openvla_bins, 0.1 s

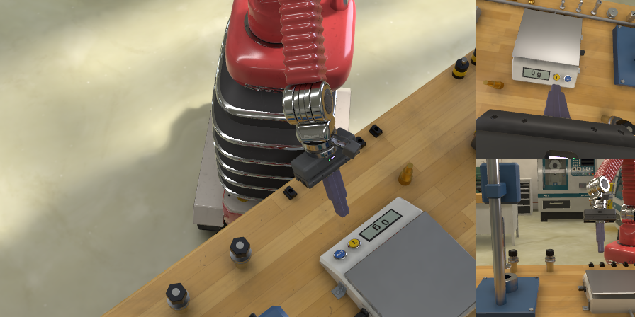R 212 103 1421, 31 75 59, -79 54 -27, 0. Camera 2255, -4 -49 -87

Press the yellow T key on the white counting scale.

129 132 130 128 128 128 0
